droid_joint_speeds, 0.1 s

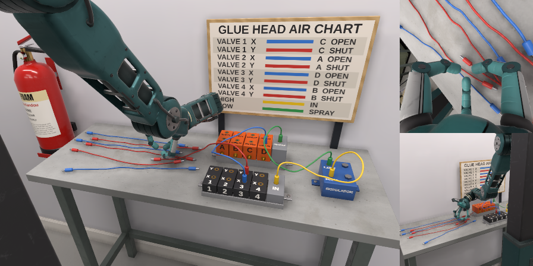R joints 8 29 52 64 -109 72, 475 108 40, -14 47 -87, 26 -83 -49, 23, tips 0 -20 136, 17 10 136, -18 10 136. Torso joints 779. Base. Camera -189 -326 534, 80 35 -48, 37 -93 -5

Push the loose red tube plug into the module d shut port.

[0.00, 0.00, -0.04, -0.02, 0.02, -0.05, 0.84, 0.000, 0.000, 0.000, 0.000, 0.000, 0.000, 0.000, 0.000, 0.000, 0.009, 0.000, 0.000, 0.00]
